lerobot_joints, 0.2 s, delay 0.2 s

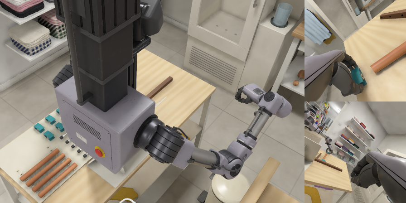R joints 39 27 88 87 -90 -49, 601 -250 1142, 17 47 -87, 29 82 50, 0, tips 13 42 124, 21 52 125, 5 51 125, -12 41 60, -27 38 55. L joints 24 34 51 54 -45 -33, 547 572 819, 6 -2 -100, -100 3 -6, 46, tips 15 -16 124, 23 -77 126, 5 -77 125, -12 -42 57, -27 -39 52. Torso joints 533. Base. Camera -519 -547 2231, 56 39 -73, 62 -79 5
{"right_j1.pos": 39.1, "right_j2.pos": 27.3, "right_j3.pos": 87.9, "right_j4.pos": 87.1, "right_j5.pos": -90.1, "right_j6.pos": -49.1, "right_grip.pos": 0, "right_thumb_x.pos": 12.9, "right_thumb_y.pos": 41.8, "right_thumb_z.pos": 123.8, "right_index_x.pos": 20.9, "right_index_y.pos": 52.5, "right_index_z.pos": 124.8, "right_middle_x.pos": 5.0, "right_middle_y.pos": 50.8, "right_middle_z.pos": 125.3, "right_ring_x.pos": -11.5, "right_ring_y.pos": 41.1, "right_ring_z.pos": 60.4, "right_little_x.pos": -27.3, "right_little_y.pos": 38.4, "right_little_z.pos": 55.2, "left_j1.pos": 23.6, "left_j2.pos": 34.4, "left_j3.pos": 50.8, "left_j4.pos": 54.0, "left_j5.pos": -44.5, "left_j6.pos": -33.5, "left_grip.pos": 48, "left_thumb_x.pos": 14.9, "left_thumb_y.pos": -16.4, "left_thumb_z.pos": 124.0, "left_index_x.pos": 23.2, "left_index_y.pos": -77.4, "left_index_z.pos": 125.7, "left_middle_x.pos": 5.0, "left_middle_y.pos": -77.4, "left_middle_z.pos": 125.2, "left_ring_x.pos": -11.6, "left_ring_y.pos": -41.7, "left_ring_z.pos": 57.4, "left_little_x.pos": -27.5, "left_little_y.pos": -39.1, "left_little_z.pos": 52.3, "t1.pos": 533.5, "forward.pos": 0.0, "left.pos": 0.0, "turn_left.pos": 0.0}

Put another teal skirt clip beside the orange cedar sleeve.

{"right_j1.pos": 39.1, "right_j2.pos": 27.3, "right_j3.pos": 87.9, "right_j4.pos": 87.1, "right_j5.pos": -90.1, "right_j6.pos": -49.1, "right_grip.pos": 0, "right_thumb_x.pos": 12.8, "right_thumb_y.pos": 44.8, "right_thumb_z.pos": 122.6, "right_index_x.pos": 20.9, "right_index_y.pos": 52.0, "right_index_z.pos": 124.1, "right_middle_x.pos": 5.0, "right_middle_y.pos": 49.7, "right_middle_z.pos": 124.3, "right_ring_x.pos": -11.4, "right_ring_y.pos": 41.4, "right_ring_z.pos": 61.2, "right_little_x.pos": -27.3, "right_little_y.pos": 38.4, "right_little_z.pos": 55.1, "left_j1.pos": 23.8, "left_j2.pos": 34.2, "left_j3.pos": 50.1, "left_j4.pos": 54.2, "left_j5.pos": -44.2, "left_j6.pos": -34.1, "left_grip.pos": 33, "left_thumb_x.pos": 16.0, "left_thumb_y.pos": -22.9, "left_thumb_z.pos": 123.6, "left_index_x.pos": 23.3, "left_index_y.pos": -73.9, "left_index_z.pos": 124.8, "left_middle_x.pos": 5.0, "left_middle_y.pos": -74.2, "left_middle_z.pos": 124.9, "left_ring_x.pos": -11.6, "left_ring_y.pos": -42.2, "left_ring_z.pos": 57.4, "left_little_x.pos": -27.1, "left_little_y.pos": -38.4, "left_little_z.pos": 52.8, "t1.pos": 533.5, "forward.pos": -0.2, "left.pos": 0.0, "turn_left.pos": 0.0}
